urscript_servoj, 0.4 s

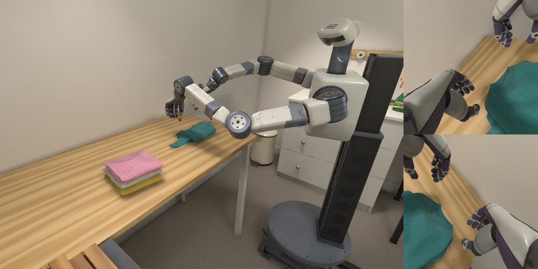R joints 102 16 -103 74 -110 62 -117, 696 -19 896, 3 1 -100, 100 8 3, 34, tips 15 22 124, 21 71 125, 4 72 126, -12 72 122, -27 74 109. L joints 71 17 -35 56 54 -78 -16, 750 158 894, 2 -1 -100, -81 59 -2, 34, tips 15 -23 124, 21 -71 125, 4 -71 125, -12 -72 122, -28 -73 109. Torso joints 556. Base. Camera 207 1147 1315, 34 -84 -42, -92 -38 1
servoj([1.7749, 0.2753, -1.8036, 1.2993, -1.9199, 1.0789, -2.0458]) # right
rq_move(164) # right
set_thumb([0.015, 0.022, 0.124]) # right
set_index([0.021, 0.071, 0.125]) # right
set_middle([0.004, 0.072, 0.126]) # right
set_ring([-0.012, 0.072, 0.122]) # right
set_little([-0.027, 0.074, 0.109]) # right
servoj([1.2411, 0.3027, -0.6169, 0.9753, 0.9496, -1.3629, -0.2830]) # left
rq_move(166) # left
set_thumb([0.015, -0.023, 0.124]) # left
set_index([0.021, -0.071, 0.125]) # left
set_middle([0.004, -0.071, 0.125]) # left
set_ring([-0.012, -0.072, 0.122]) # left
set_little([-0.028, -0.073, 0.109]) # left
set_torso([0.556])
set_base([0.000, 0.000, 0.0000])

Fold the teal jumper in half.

servoj([1.6843, 0.1902, -1.8334, 1.1702, -1.9474, 1.0383, -2.0316]) # right
rq_move(165) # right
set_thumb([0.015, 0.022, 0.125]) # right
servoj([1.2057, 0.2540, -0.6341, 0.8636, 0.9377, -1.2795, -0.3651]) # left
rq_move(165) # left
set_thumb([0.015, -0.022, 0.124]) # left
set_little([-0.028, -0.074, 0.109]) # left
set_base([0.000, 0.000, 0.0003])
